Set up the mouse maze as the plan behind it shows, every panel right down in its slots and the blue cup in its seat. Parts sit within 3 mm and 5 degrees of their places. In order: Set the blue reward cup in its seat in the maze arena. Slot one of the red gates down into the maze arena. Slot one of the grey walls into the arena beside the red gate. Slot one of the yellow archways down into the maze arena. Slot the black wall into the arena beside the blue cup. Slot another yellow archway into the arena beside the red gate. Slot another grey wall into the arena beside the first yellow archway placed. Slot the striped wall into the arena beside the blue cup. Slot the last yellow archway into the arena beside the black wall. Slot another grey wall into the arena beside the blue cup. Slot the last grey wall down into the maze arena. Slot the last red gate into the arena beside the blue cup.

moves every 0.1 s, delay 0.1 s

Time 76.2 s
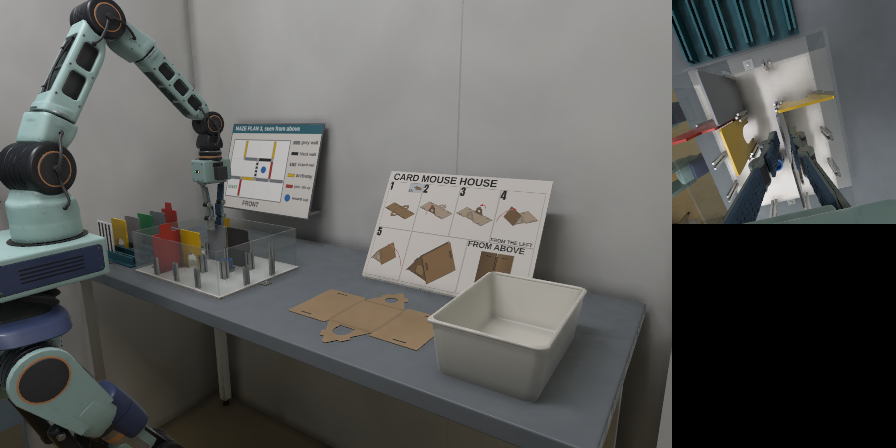C514 R414574587499600501562500579019e370451535

R474466507
R460478510
R451490512
R449497512
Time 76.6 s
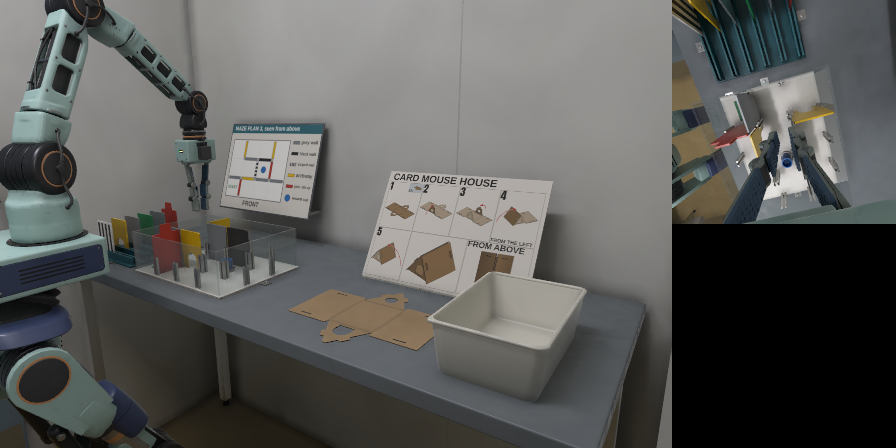C514 R396565592500600501562500579019e362446528

R450500512
R450500512
R449500513
R449500513
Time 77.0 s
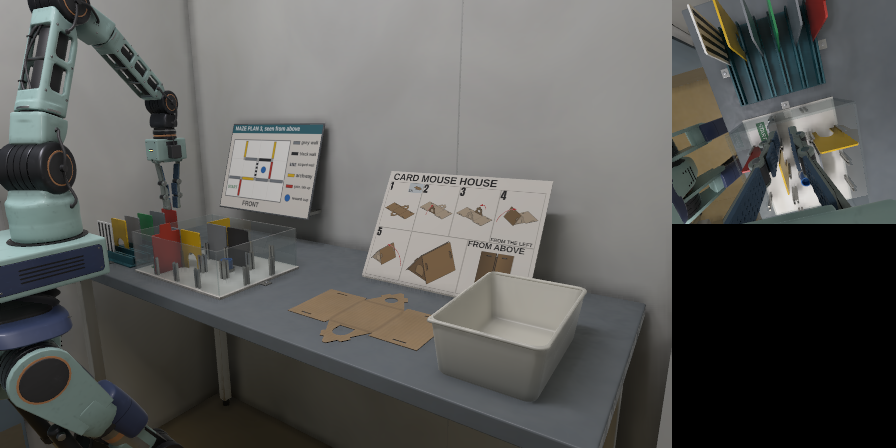C514 R377565596500600500562500579019e356445527

R448501513
R450500512e484502504
R450500512
R448500513
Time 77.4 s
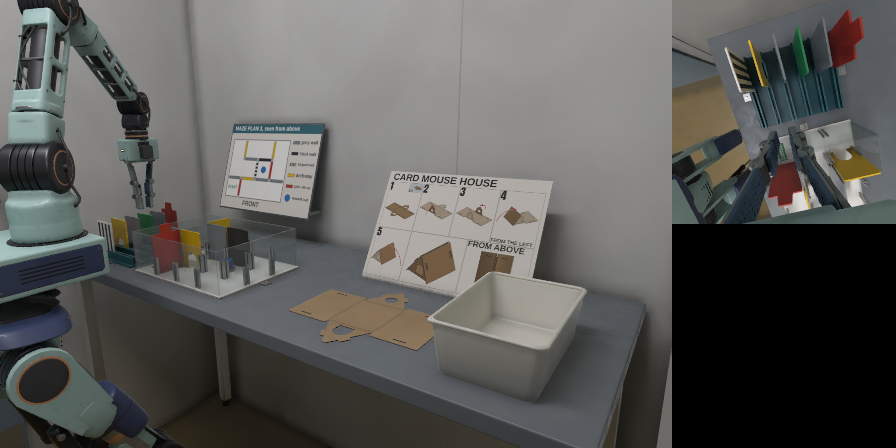C514 R352565602500600500562500579019e349446529

R449501512
R451502512
R451506512
R457510511
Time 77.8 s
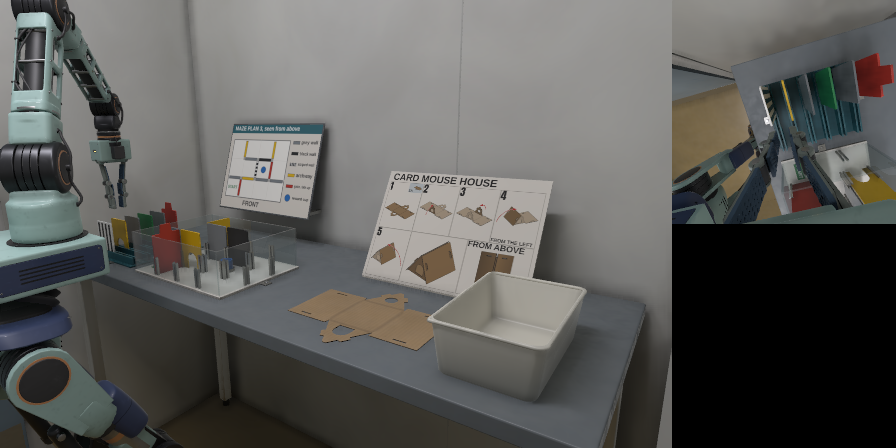C514 R330567606500600500562500579019e343448533

R471514507
R485514503
R495509501
hold
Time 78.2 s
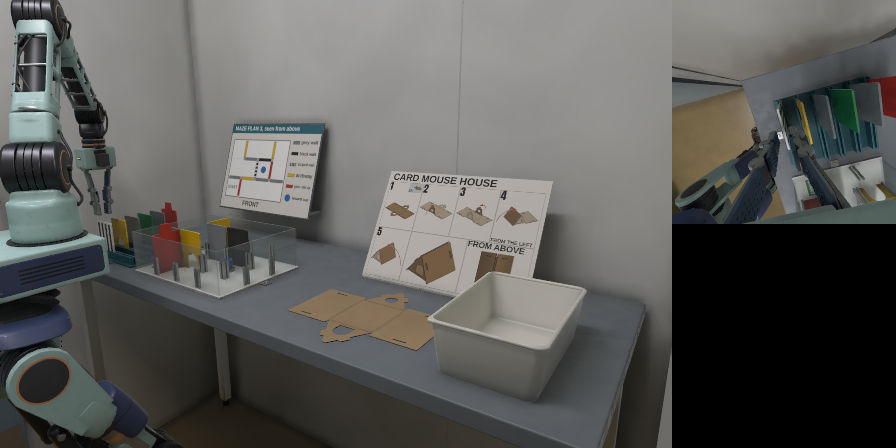C514 R324572608499600500562500579019e339451538

hold
hold
R500508500
R499516500500500499500
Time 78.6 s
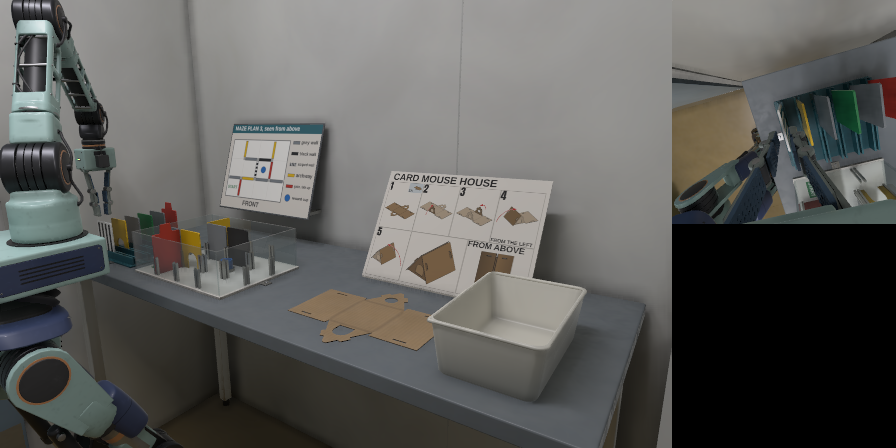C514 R324573608499600501562500579019e339451538

R499523500
R499525500
R500522500
R501515500
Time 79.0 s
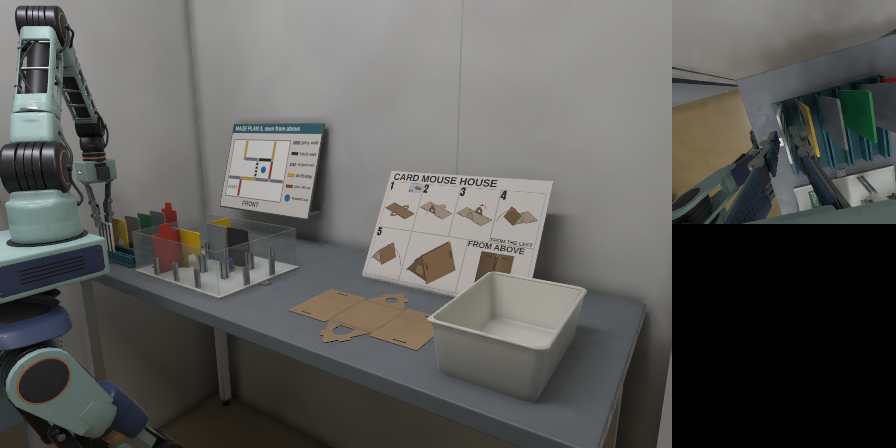C514 R324583608500600500562500579019e338455544

R500508500
R500502500
hold
R500500500500500500481
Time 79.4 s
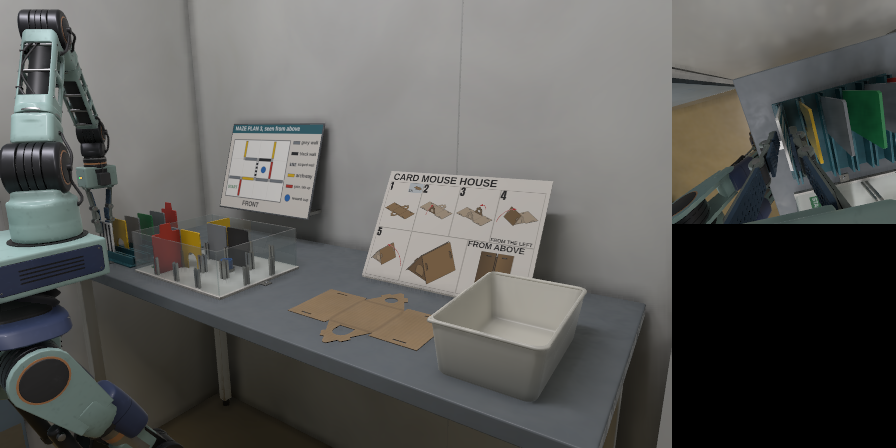C514 R324585608500600500562500579019e337455545

R500500500
hold
hold
hold
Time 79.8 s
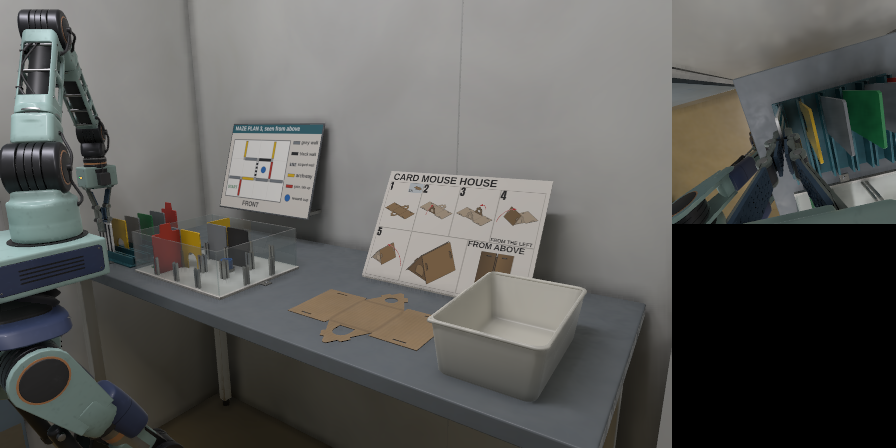C514 R324585608500600500562500579003e337455545

hold
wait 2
R500490500
R500478500e499492488
R500463501
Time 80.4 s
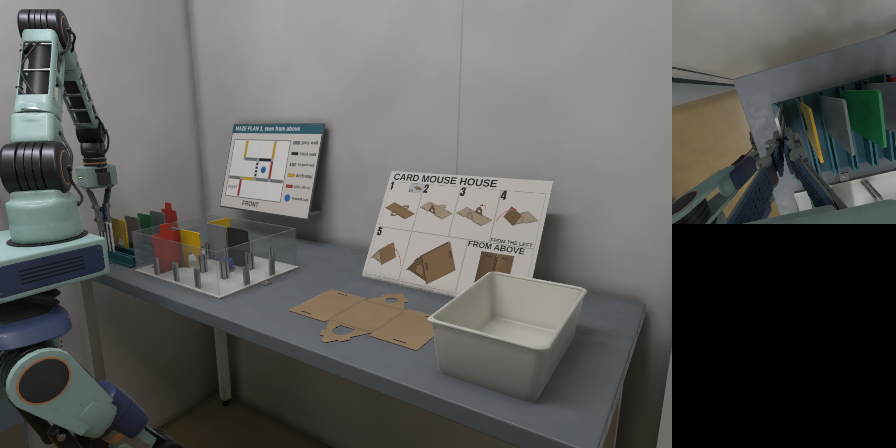C514 R324582608500600500562500579003e337454542

R499454500
R501448500
R502448500
R508450497499503500500
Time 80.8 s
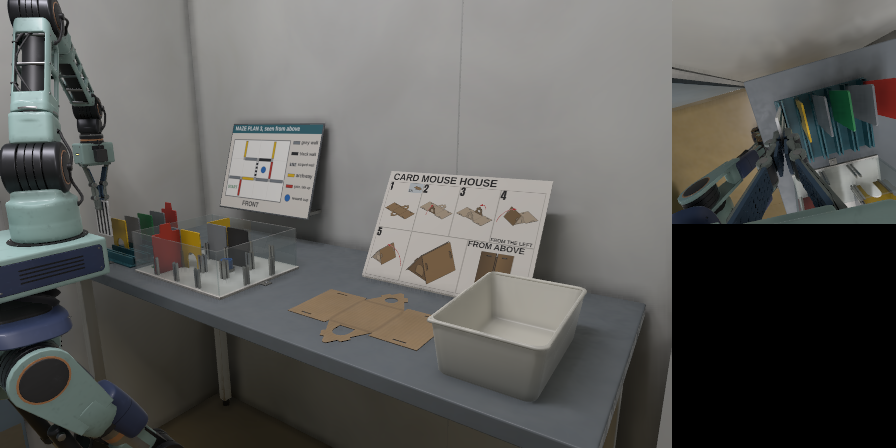C514 R324559608500600501562499579003e340448532

R515455494499507500500
R526469490500513500500
R533485486500517500500
R538495484499518500500
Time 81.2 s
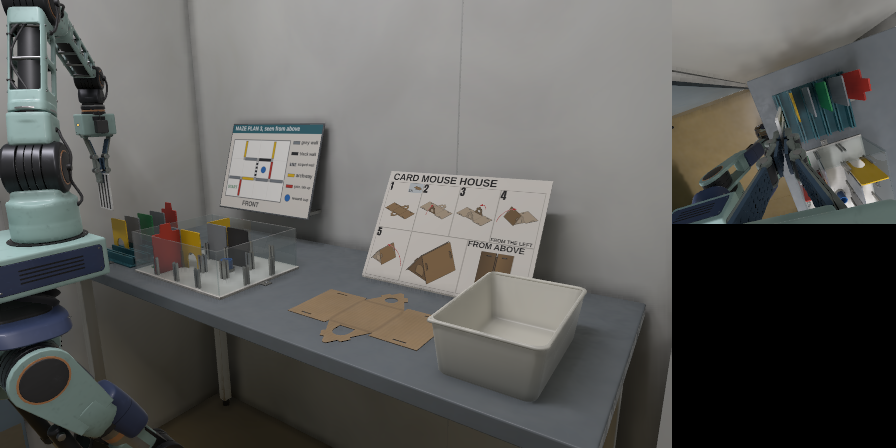C514 R332546605500600501572500569003e345443522

R537499485499518500500
R536501486500519500500
R536500485500519499500
R537500485500518499500
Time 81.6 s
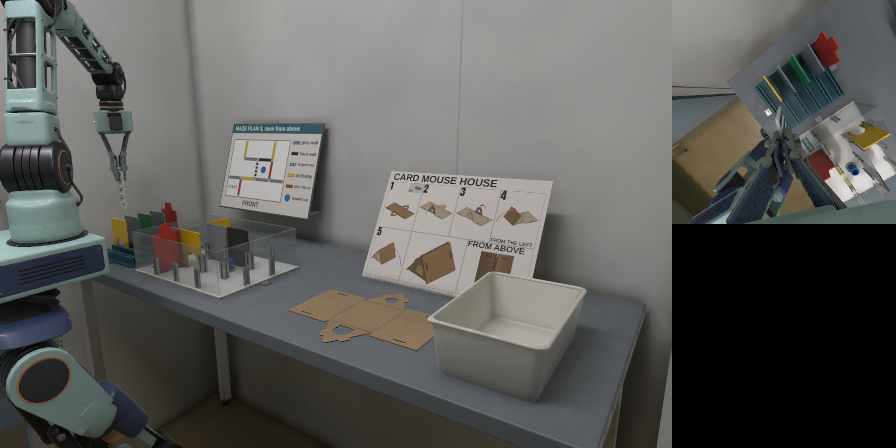C514 R349545598499600501589500546003e349442516

R537500485499518500500
R537500486499518500500
R537500485500519499500
R537499485500519499500
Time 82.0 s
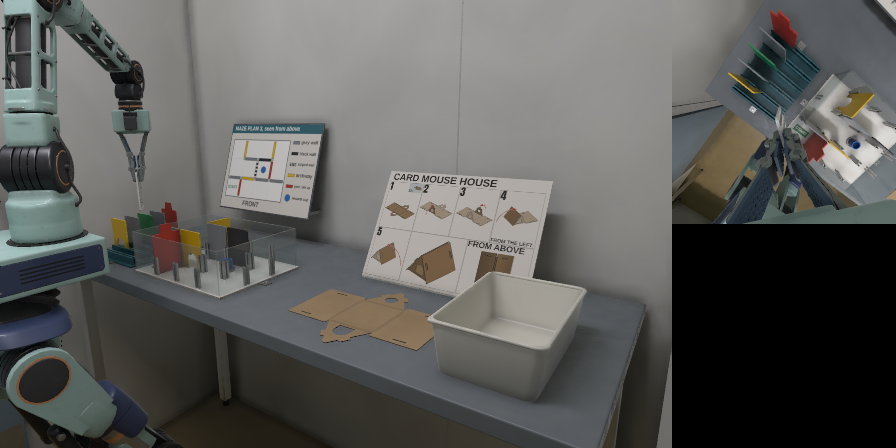C514 R365545592499600501598500520003e351441512

R536499485500518500500
R536500485500518500500
R536500485500518499500
R537500485500519499500
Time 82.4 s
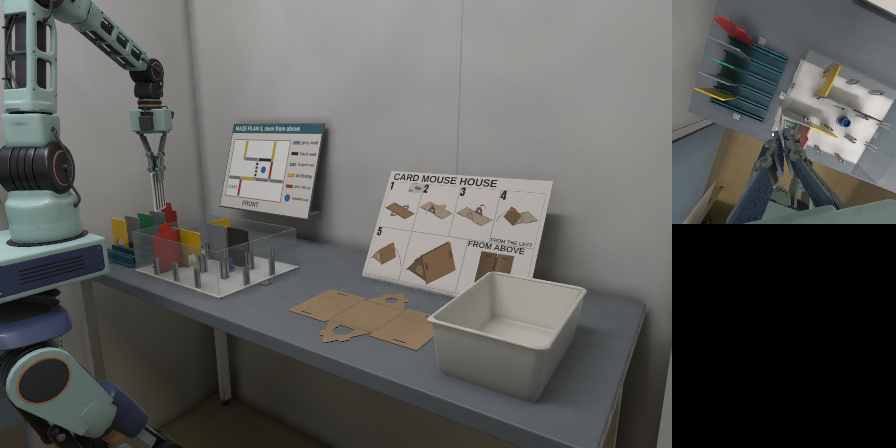C514 R383545585500600501599500489003e354440509

R536500486499518500500
R537500485499518500500
R537500485500519499500
R537500485500519499500
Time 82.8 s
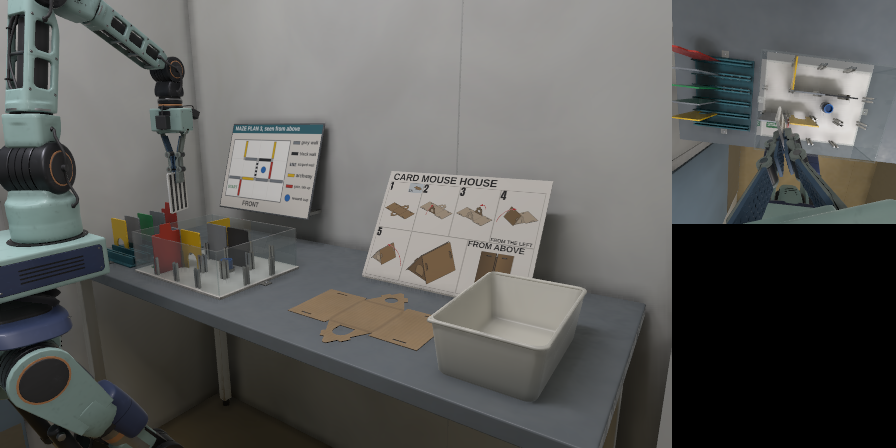C514 R399545579500600501593501462003e356441510

R537502485500518499500
R538508485500516499500
R536515486500514500500e507504518
R525518490500509500500
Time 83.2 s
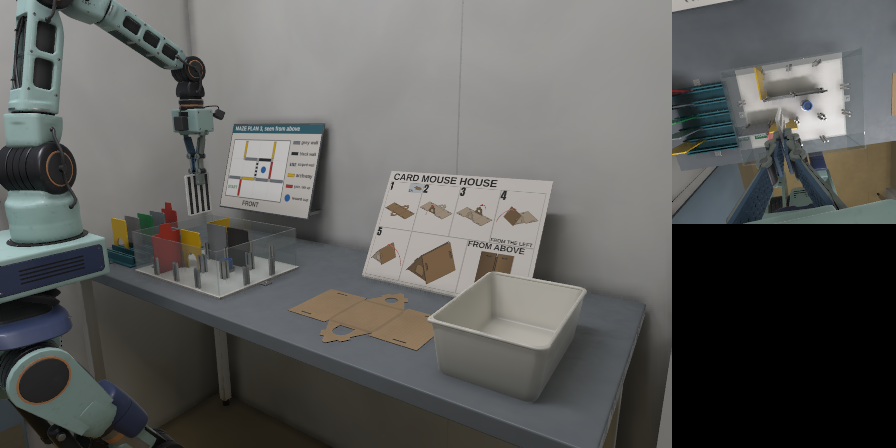C514 R413547573500600501582501442003e359442515

R511517496
R503510498
hold
hold
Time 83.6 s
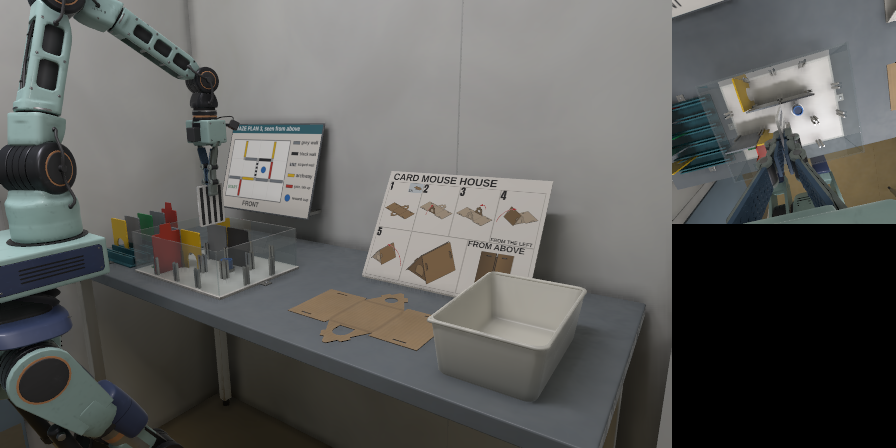C514 R418553571500600501579500438003e360443518

hold
R499505500
R499510501
R500519501
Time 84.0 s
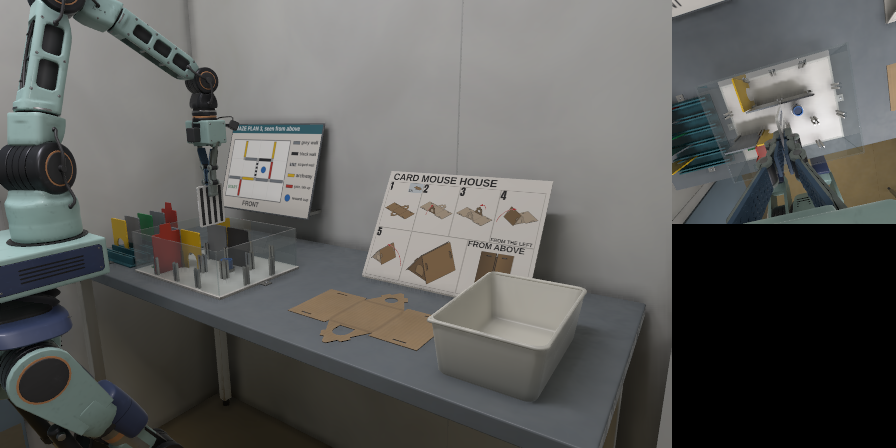C514 R418555571500600501579500438003e360443519

R500526500
R500531500
R500532500
R500525500
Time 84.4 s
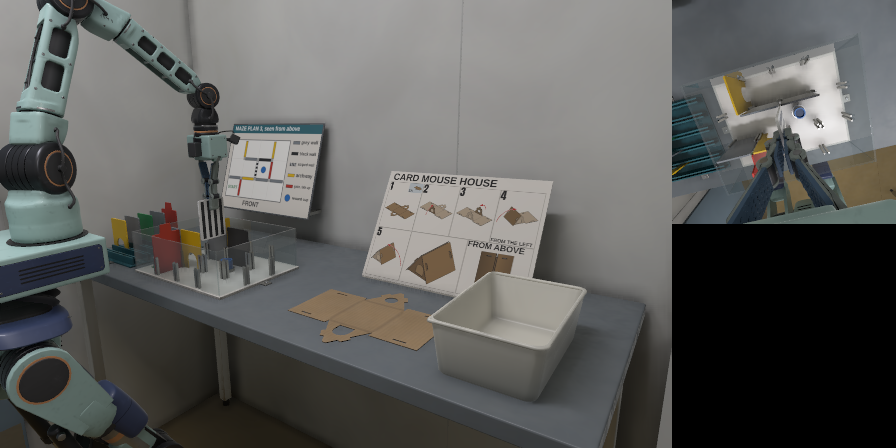C514 R418566572500600501579500438003e363446527

R500519499
R500516500
R500518500
R500522500
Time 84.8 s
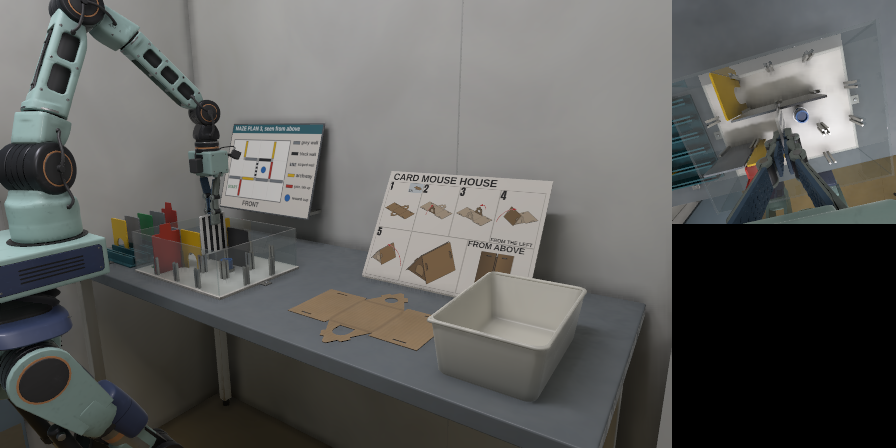C514 R418575572500600501579500438003e365448531

R500525499
R500519500
R500511500
R499505500
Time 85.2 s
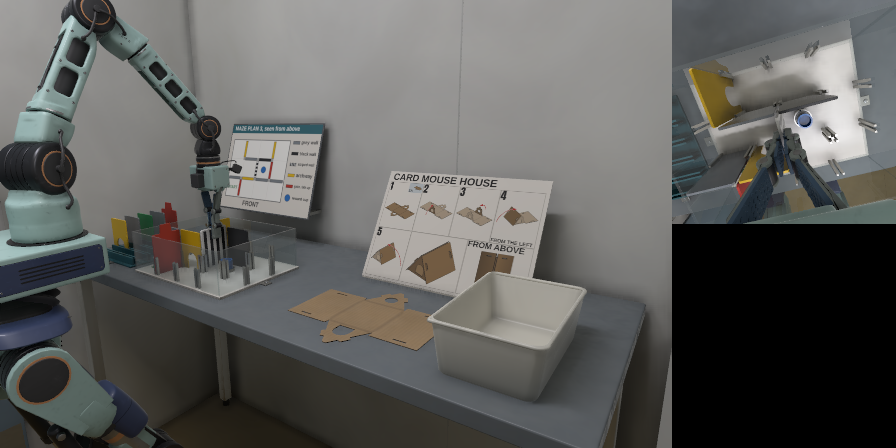C514 R418584571500600501579500438003e368451536

hold
hold
R500501500500500500513
hold
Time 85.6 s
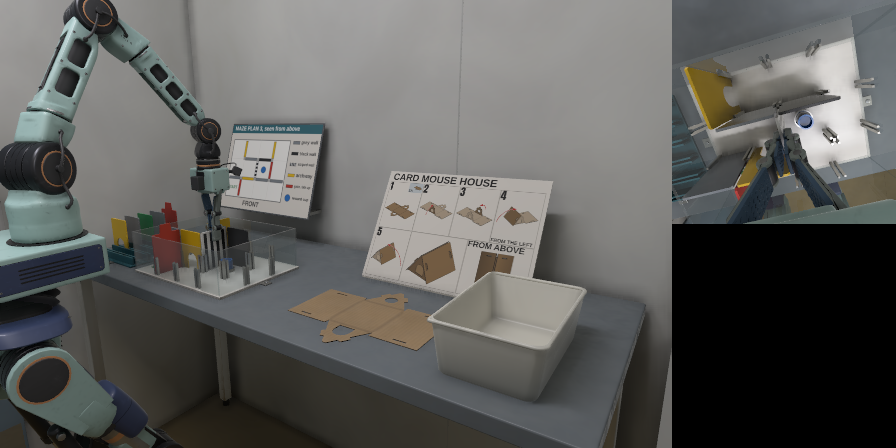C514 R418585572500600501579500438003e368451536

hold
hold
hold
hold
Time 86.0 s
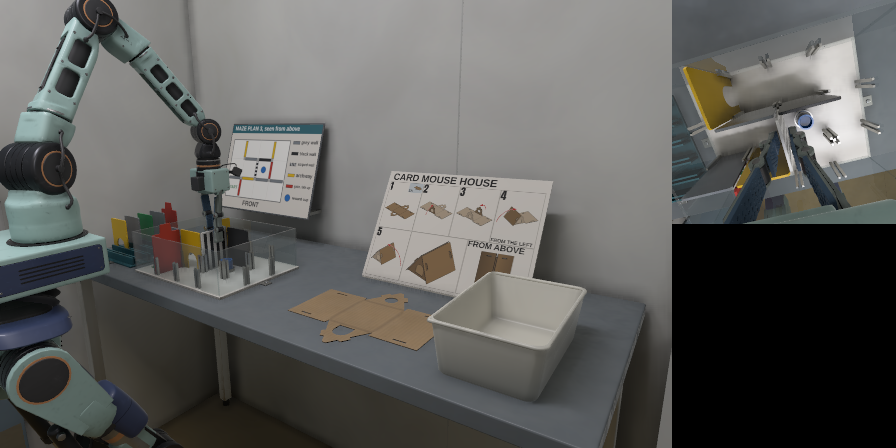C514 R418585572500600501579500438019e368451536

hold
hold
R500489500
R499476500
R494463503500499500500
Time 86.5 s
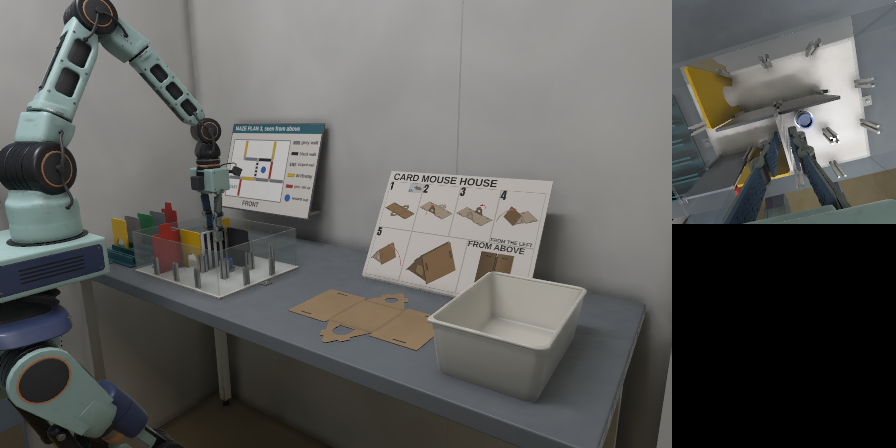C514 R418580572500600501579500438019e367449533

R488458507500497500500
R477467513500491500500
R468481517500485500500
R464492519499482500500
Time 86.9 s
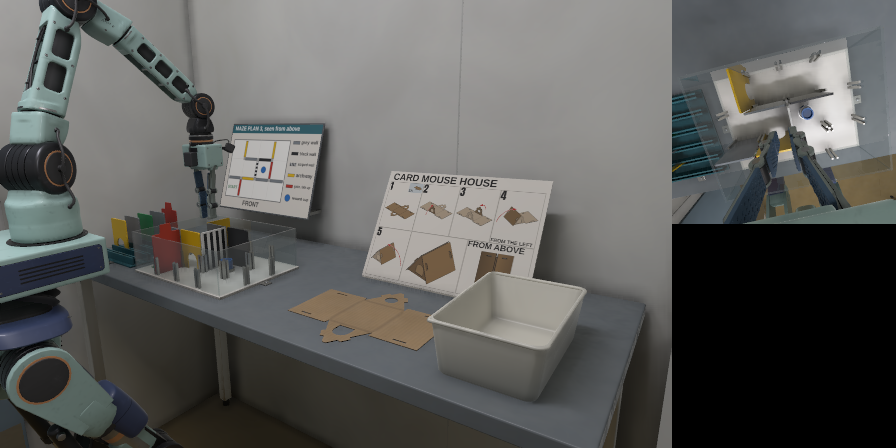C514 R411567575500600502584500446019e360444523

R465498518499481500500
R467500518500481501500
R467500518500482501500e490500503
R467500518500482500500
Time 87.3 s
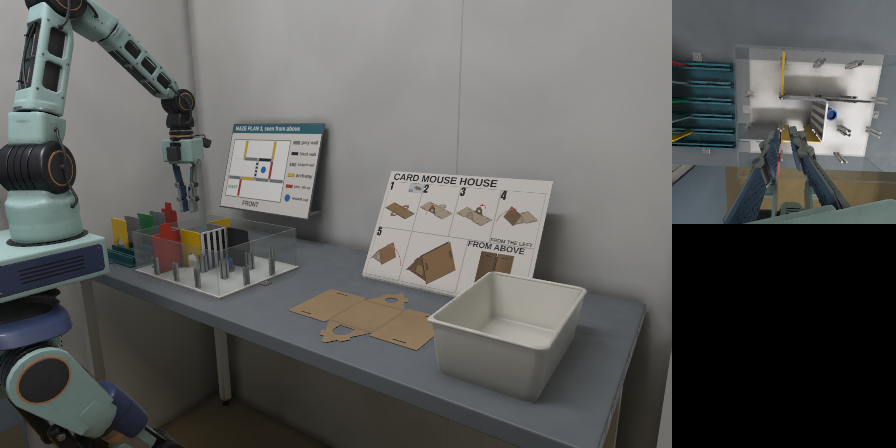C514 R395565583500600501596500472019e356444523

R466500518500481500500
R467500518500481501500
R467500518500481501500
R466500518500481501500
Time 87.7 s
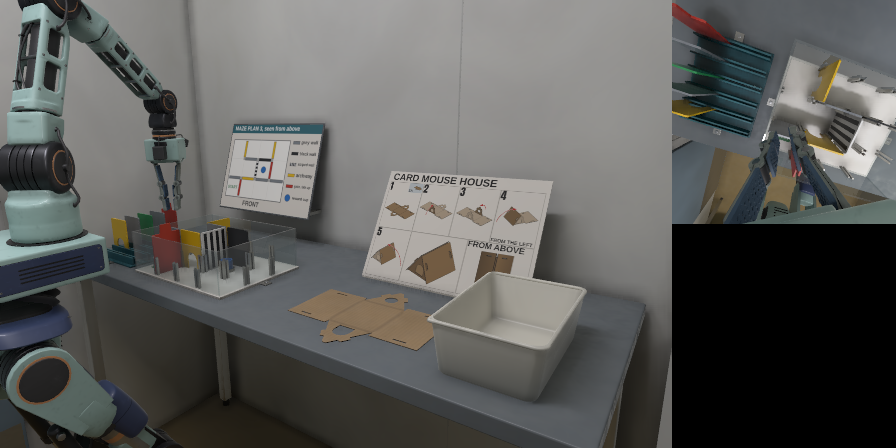C514 R381565591500600501600500500019e353444525

R467500518500482500500
R467500518500482500500
R467500518500481501500
R466500518500481501500
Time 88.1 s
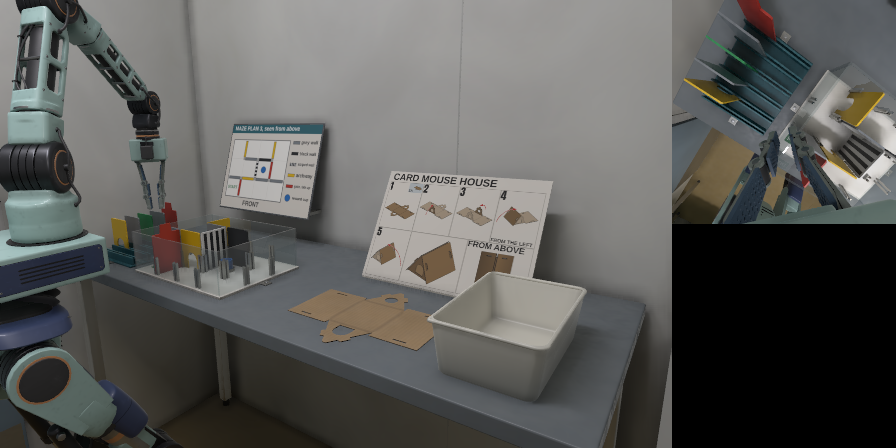C514 R366565598500600500596500528019e350446529

R467500518501482500500
R467501518501481500500
R466500518500481500500
R467500518500482501500
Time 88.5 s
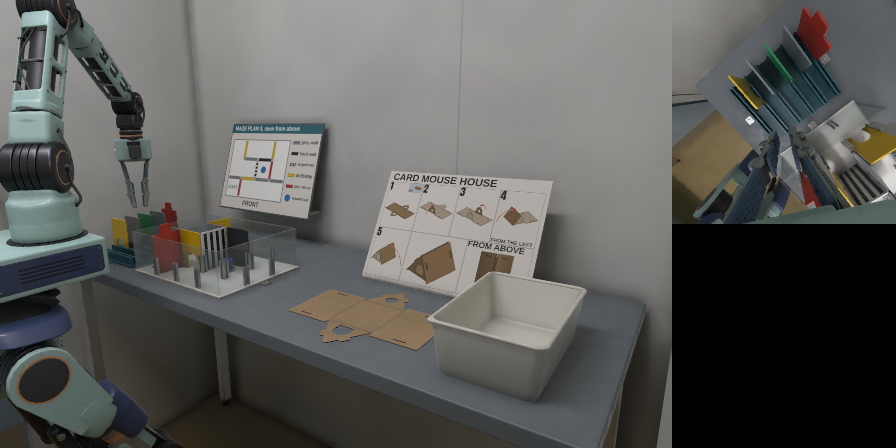C514 R351565606500600500584500554019e347448533

R466502519500482501500
R466506519500482500500
R466510518500484500500e487511517
R475514513501490501500
